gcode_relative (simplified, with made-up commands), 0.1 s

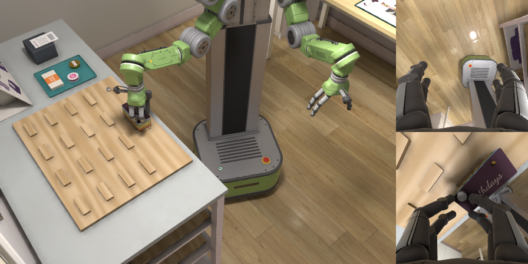R 274 -488 91, 0 0 -100, -94 34 0, 26, tips 18 -21 146, 18 21 147, -18 20 146, -18 -20 146. L 394 235 98, 0 0 -100, 0 -100 0, 126, tips 18 74 147, 18 -74 147, -18 -74 147, -18 74 147. Base. Camera 1410 -466 1285, -64 11 -76, 20 98 -2

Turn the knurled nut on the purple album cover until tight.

T1 G91 G1 X-2.9 Y-0.4 Z0.3 A-0.4 B0.2 C11.6 S25.5
